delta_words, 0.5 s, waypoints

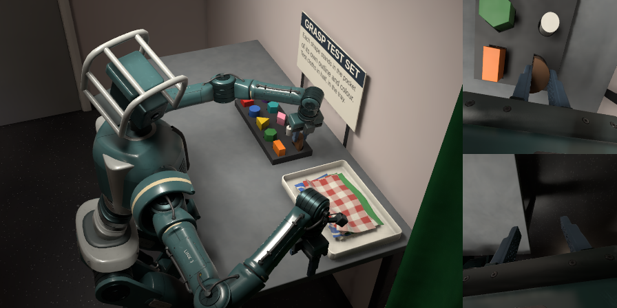R 181 1083 834, -2 100 2, 49 2 -87, 65. L 241 1180 1444, -10 96 25, 95 1 33, 25. Base. Camera 1247, 0 66 75, 100 0 0

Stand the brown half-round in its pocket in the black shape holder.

R right 0 L right 1 down 3 away 1 close 24 B500500500
